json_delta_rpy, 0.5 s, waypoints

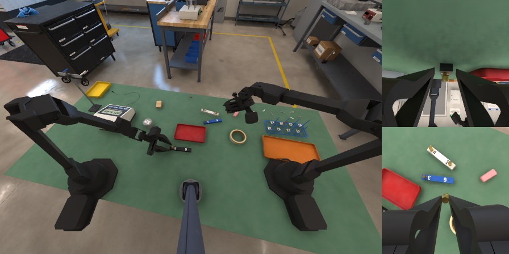R 368 -206 996, 25 22 -94, 38 -92 -11, 11. L 224 118 871, -11 -81 -57, 99 -13 1, 34. Head 0 55. Camera -88 0 1508, 57 0 -82, 0 -100 0

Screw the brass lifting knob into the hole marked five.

{"right": {"position": {"x": 0.2, "y": 0.4, "z": -0.1}, "rotation": {"roll": 0.1, "pitch": 0.2, "yaw": 0.0}, "grip": 0.09}, "left": {"position": {"x": 0.0, "y": 0.0, "z": -6.0}, "rotation": {"roll": -0.2, "pitch": 0.1, "yaw": 0.3}}}
